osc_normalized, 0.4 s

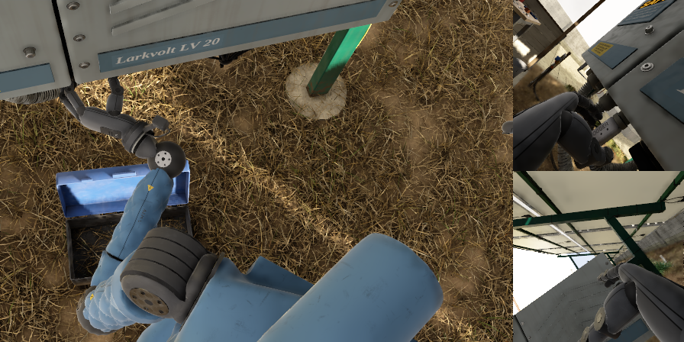R 451 -51 1472, -19 98 -11, 92 22 32, 96, tips 17 -13 122, 29 106 123, 6 107 125, -18 107 121. L 338 576 1044, 73 68 1, 68 -73 0, 52, tips 17 -13 124, 27 -81 125, 6 -82 125, -16 -82 121. Camera -98 202 2145, 36 1 -93, 45 -88 17

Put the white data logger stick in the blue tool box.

[0.000, 0.000, 0.000, 0.000, 0.000, 0.000, -1.00, 0.000, 0.000, 0.000, 0.000, 0.000, 0.000, 0.000, 0.000, 0.000, 0.000, 0.000, 0.000, 0.022, 0.023, -0.002, 0.000, 0.000, 0.000, -0.08, 0.000, 0.000, 0.000, 0.000, 0.000, 0.000, 0.000, 0.000, 0.000, 0.000, 0.000, 0.000]
